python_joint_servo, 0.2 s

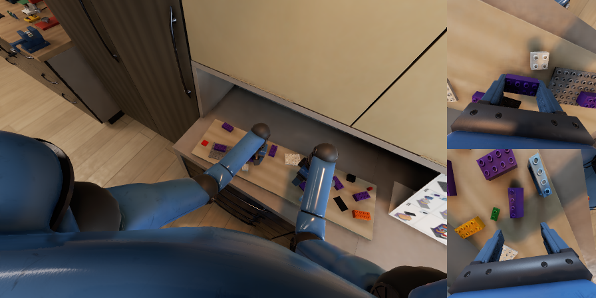R joints 7 8 99 0 -107 -60, 476 -264 828, 0 0 -100, -80 59 0, 77. L joints -29 27 67 0 -93 24, 535 -33 804, 0 0 -100, 7 100 0, 62. Torso joints 686. Base. Camera 96 15 1596, 50 12 -86, 23 -97 0
right.servo_j([0.119, 0.131, 1.735, 0.000, -1.866, -1.053])
right.gripper.move(0.077)
left.servo_j([-0.500, 0.473, 1.162, 0.000, -1.631, 0.425])
left.gripper.move(0.062)
torso.move(0.686)
base.move(0.000, 0.000, 0.000)

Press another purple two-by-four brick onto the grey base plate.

right.servo_j([0.118, 0.131, 1.736, -0.001, -1.866, -1.052])
left.servo_j([-0.432, 0.414, 1.286, 0.000, -1.696, 0.366])
left.gripper.move(0.051)
